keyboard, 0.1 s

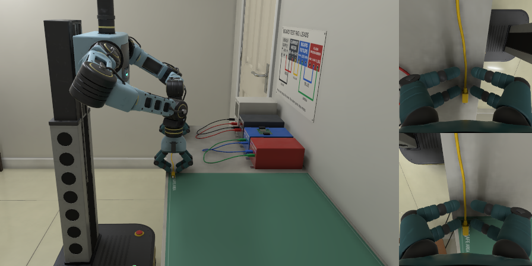R -73 511 1070, 0 100 0, 100 0 5, 15, tips 19 -16 109, 19 15 109, -19 16 110, -19 -15 109. L -92 512 1403, 0 100 0, -100 0 -7, 15, tips 19 15 109, 19 -15 109, -19 -15 109, -19 16 109. Base. Camera 509, 1 33 95, 100 -3 0

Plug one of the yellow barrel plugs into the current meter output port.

R> x1
